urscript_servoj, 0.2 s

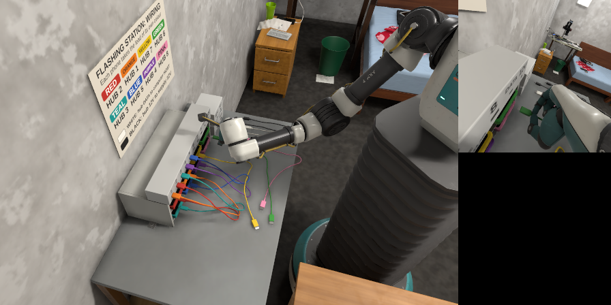R joints 26 12 64 -30 -102 132, 451 -463 882, 21 -24 -95, -71 -70 2, 0, tips 18 37 106, 19 52 108, 6 45 63, -10 43 56, -22 42 51. Torso joints 438. Base. Camera 811 270 1768, -31 -57 -76, -88 47 0
servoj([0.4465, 0.2092, 1.1169, -0.5199, -1.7757, 2.3043])
rq_move(255)
set_thumb([0.018, 0.037, 0.106])
set_index([0.019, 0.052, 0.108])
set_middle([0.006, 0.045, 0.063])
set_ring([-0.010, 0.043, 0.056])
set_little([-0.022, 0.042, 0.051])
set_torso([0.438])
set_base([0.000, 0.000, 0.0000])

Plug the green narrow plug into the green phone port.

servoj([0.4915, 0.2173, 1.0534, -0.5071, -1.7785, 2.2691])
rq_move(254)
set_thumb([0.019, 0.047, 0.101])
set_index([0.021, 0.042, 0.102])
set_ring([-0.011, 0.043, 0.057])
set_little([-0.021, 0.041, 0.052])
